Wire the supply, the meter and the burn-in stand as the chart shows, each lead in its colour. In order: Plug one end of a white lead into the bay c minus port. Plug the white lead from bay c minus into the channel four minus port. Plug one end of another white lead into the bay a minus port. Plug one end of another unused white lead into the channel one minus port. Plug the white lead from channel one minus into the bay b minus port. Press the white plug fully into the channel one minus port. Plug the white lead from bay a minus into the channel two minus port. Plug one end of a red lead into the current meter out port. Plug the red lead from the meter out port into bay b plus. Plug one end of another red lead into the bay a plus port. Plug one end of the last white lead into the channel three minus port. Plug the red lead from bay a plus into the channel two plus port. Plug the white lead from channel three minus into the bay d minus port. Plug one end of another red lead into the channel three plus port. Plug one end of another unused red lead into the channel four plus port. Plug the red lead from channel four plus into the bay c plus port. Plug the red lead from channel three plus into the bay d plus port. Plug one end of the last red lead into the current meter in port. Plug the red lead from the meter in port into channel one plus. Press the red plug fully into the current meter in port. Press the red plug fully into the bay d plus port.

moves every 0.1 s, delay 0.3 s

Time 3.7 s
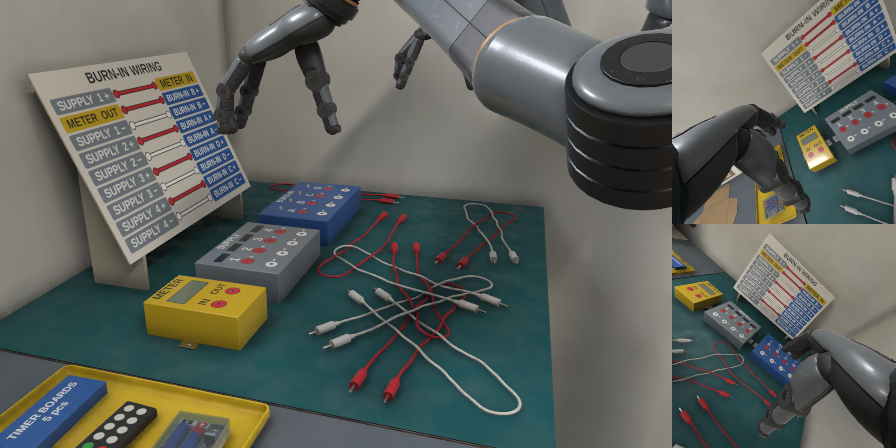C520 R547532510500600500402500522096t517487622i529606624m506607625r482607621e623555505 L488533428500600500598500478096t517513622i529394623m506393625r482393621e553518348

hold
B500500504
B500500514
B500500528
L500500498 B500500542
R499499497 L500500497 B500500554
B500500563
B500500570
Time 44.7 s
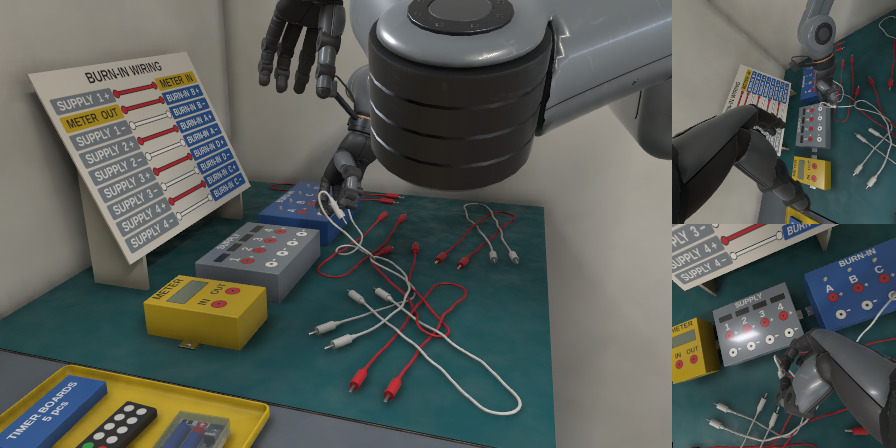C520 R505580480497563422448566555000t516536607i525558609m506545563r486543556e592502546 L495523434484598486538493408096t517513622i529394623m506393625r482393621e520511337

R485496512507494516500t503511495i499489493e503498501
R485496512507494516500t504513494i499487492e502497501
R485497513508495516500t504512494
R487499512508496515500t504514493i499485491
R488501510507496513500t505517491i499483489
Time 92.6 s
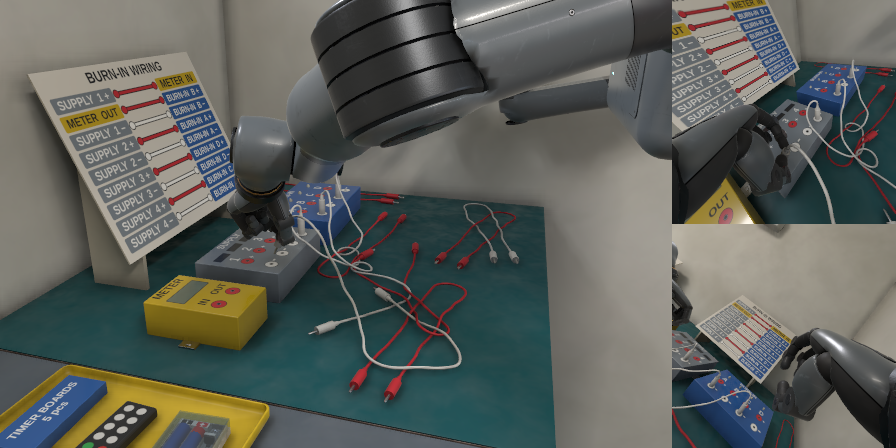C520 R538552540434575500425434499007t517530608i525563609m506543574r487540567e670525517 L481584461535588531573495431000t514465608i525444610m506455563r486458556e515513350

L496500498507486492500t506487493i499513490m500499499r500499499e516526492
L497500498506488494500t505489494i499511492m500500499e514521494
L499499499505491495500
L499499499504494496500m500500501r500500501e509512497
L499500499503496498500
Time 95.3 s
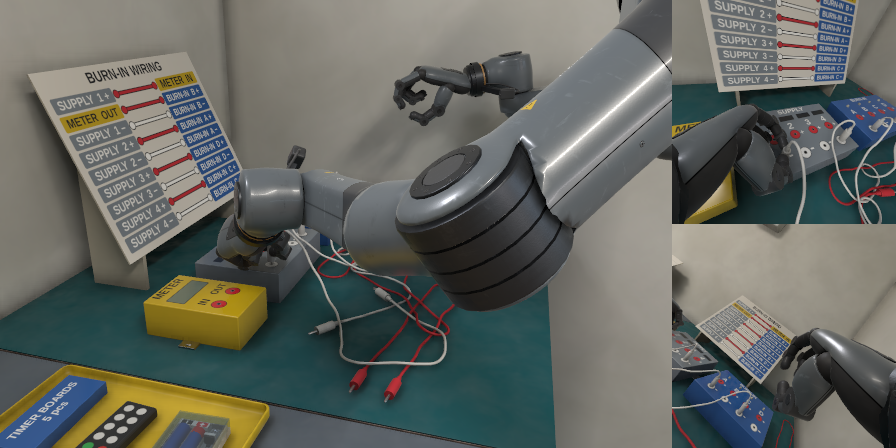C520 R538551540434575500425434499007t517530608i525563609m506543574r487540567e670525517 L479590460537572559590486460000t516466608i525444610m506454563r486457556e527534345

L501501499497500502500t502488495i499511493
L501498499494500505500t500499500i500501500
L500495500490500507500t500501500i500499500
L500492501487500509500t500502500i500498500
L501490501485500511500t500503500i500497500
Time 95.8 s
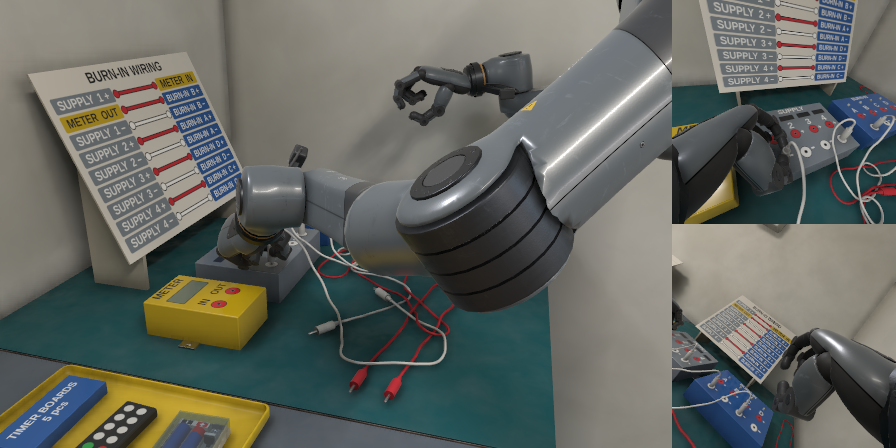C520 R538552540434575500425434499007t517530608i525563609m506543574r487540567e670525517 L479590460535576555591488460000t516466608i525444610m506454563r486457556e528535345

L502491501484500512500i500497500
L501493502485500511500t501501500i500497500m500501503r500501502
L501493503485500511500t501499499i500498499m500502507r500502506
L502495502485500511500m500502507r500503506
L501496501485500511500t501499500m500500507r500502507
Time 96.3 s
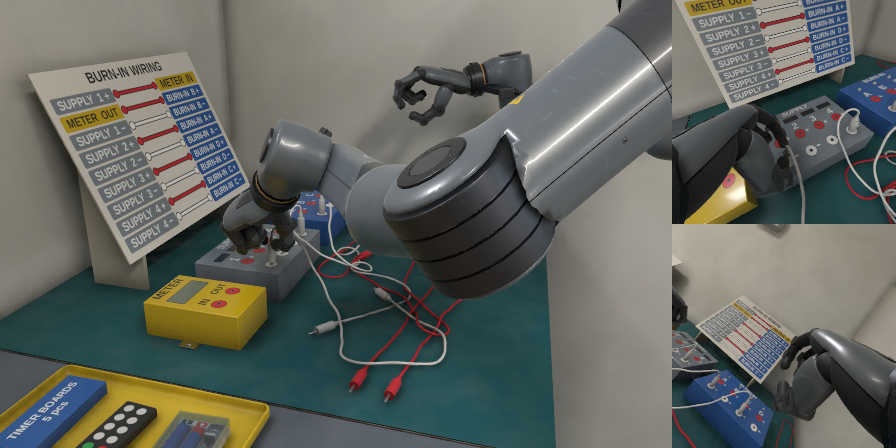C520 R538552540434575500425434499007t517530608i525563609m506543574r487540567e670525517 L479586460518593533593495462005t516469608i525440610m506455564r486457557e525533350

L502499502485500510500m500500505e491493517
L502500501486500509500r500500503
L501499501491500506500
L500500500496500503500m500500501r500500501
L500500500
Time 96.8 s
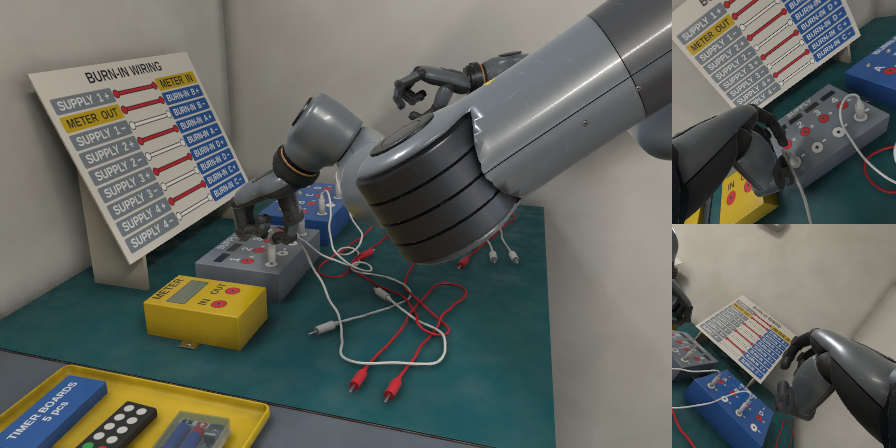C520 R538552540434575500425434499007t517530608i525563609m506543574r487540567e670525517 L479585459499600506593503463003t517468608i525439609m506456574r487460566e521531358

hold
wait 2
Lt500499500i500502500
Lt501494498i500505498m500500499r500500499
L501500500t500498500i500502500m500499500r500500501
Lt501497499i500503499r500500499
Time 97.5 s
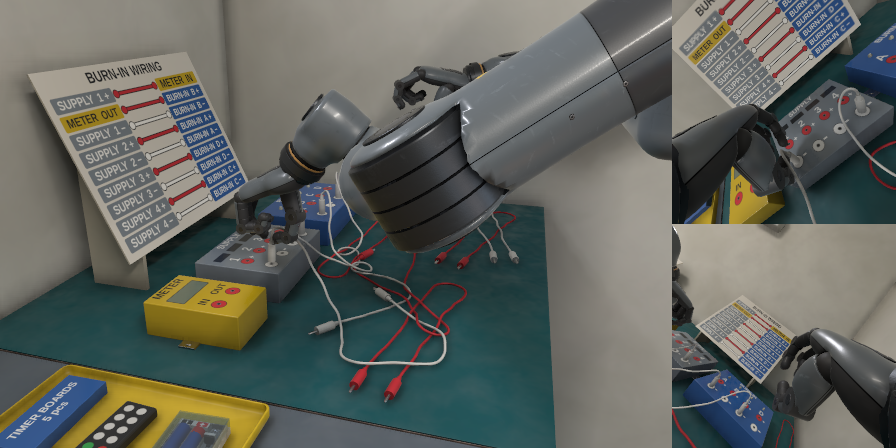C520 R538552540434575500425434499007t517530608i525563609m506543574r487540567e670525517 L479585459497600502593504463003t517468608i525440609m506457575r487460567e520530360

Lt501489495i499510495m500500498r500500498
L500503500t500501500i500501500m500501500r500499500
L500505500t501494497i500506497m500501499r500500499
L500508499t501495498i500505498m500500497r500500497
L500509498m500500497r500500497
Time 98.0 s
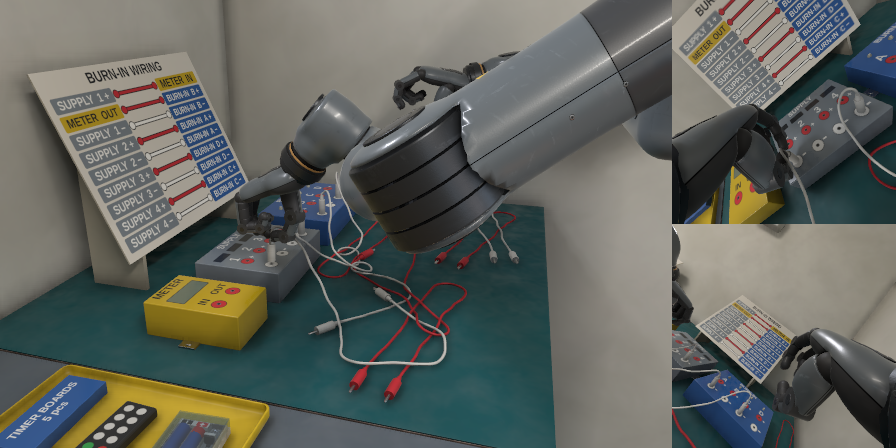C520 R538552540434575500425434499007t517530608i525563609m506543574r487540567e670525517 L479585460497600502593504463000t518462606i525445607m506456574r487460565e520531360

L500511498m500500497r500500497
L499511498m500500497r500500497
L500512498m500500497
L500514498t501495499m500500497r500500497
L500514499m500500497
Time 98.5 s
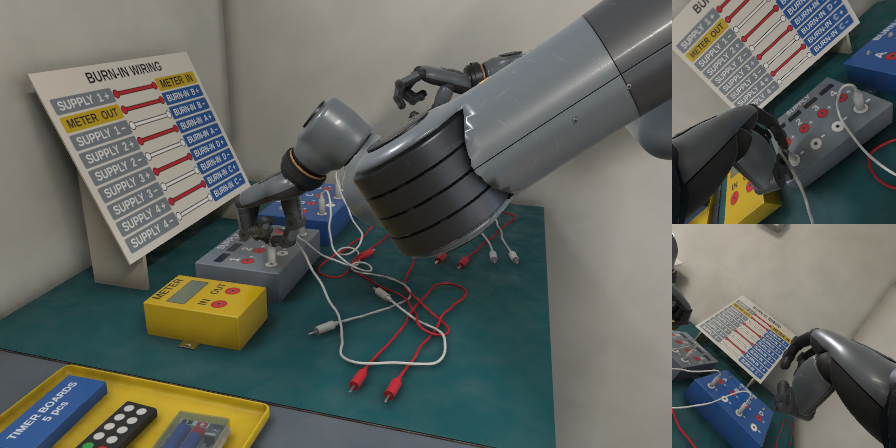C520 R538551540434575500425434499007t517530608i525563609m506543574r487540567e670525517 L479587459496600503593505462000t517463606i525444608m506456570r487459561e521532360

L500516499t501493498i499508497m500500497r500499498
L500518499t501490497i499510495m500500497r500499498
L500519498t502488496i499512494m500499498
Lt502486495i499513493r500499499
L500518498t503486496i499513494m500499499
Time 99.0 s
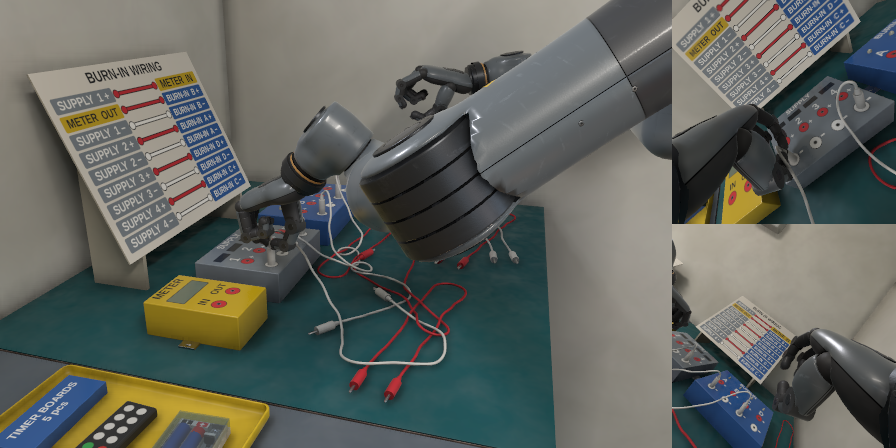C520 R539551540433575500425433499007t517530608i525563609m506543574r487540567e670525517 L479588459495600504593506463000t517463605i525444607m506456565r487459558e521532360

Lt503485495i499513493r500499499
Li499514493
R495503501 L500513498t502487496i499512494m500500501r500500501
R492507499500502499500 L501505497t502495500i500504498m500501505r500501504
R486514495501504499500 L500500497t501505502i501495501m500501509r500503507
R481521490502506498500 L499499497t500509503i500492502m500499507r500501506
R477527483503507497500 L498495496t500510503i501491502m500500506r500500506
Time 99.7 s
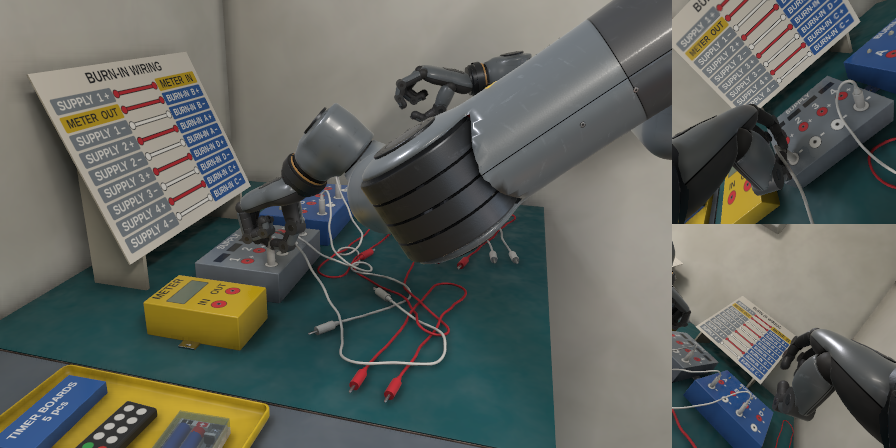C520 R538552540434575500425434500007t517530608i525563609m506543574r487540567e670526518 L479588459496600504593505462000t517462605i525445607m506455564r486458557e521533360

R474531476503508497500 L496489494i501492503m500500504r500500504
R472532471504507495500 L492481491501500501500t500502501i501493502
R474529467505506494500 L486472486502501503500e496485483
R477527461506504493500 L480462478504503505500t500499500e497480472
R480524457507503493500 L487466474507507504500i500500499e502481463
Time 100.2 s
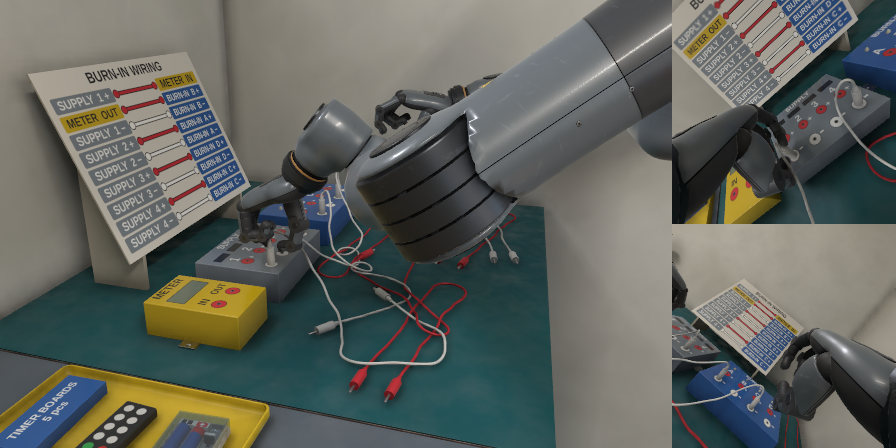C520 R527566532438577511423437506007t517530608i525563609m506543574r487540567e660534521 L480587458498600502592502462007t517471608i525438610m506456574r487460566e521532358

R483522456507501492500 L490467472508510506500i500503499
R487521456507500492500 L492465473509513508500
R490519454508499492500 L497465472508514508500
R492516451510498492500 L502466471508514508500i500501500
R495513449511497492500e469522487 L508468473507514508500
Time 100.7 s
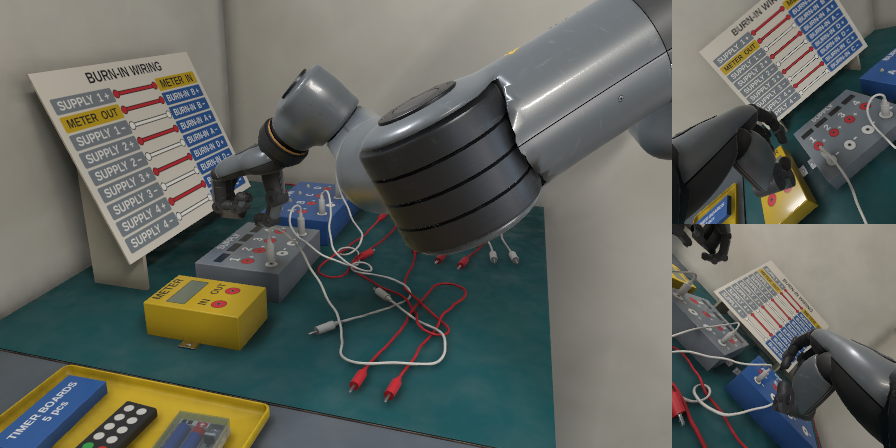C520 R515579510449583524415447503007t517530608i525563609m506543574r487540567e641540528 L472569446490598514587516452008t517470608i526435609m506456575r487460566e524521337

R499511449512496491500e470522484 L513471475505515508500
R502510450513496492500e473521481 L518474478504516508500
R506508451514495492500 L523477481504516507500
R509505453515494493500 L525479483503515506500
R512504457516494494500 L525484486502514505500
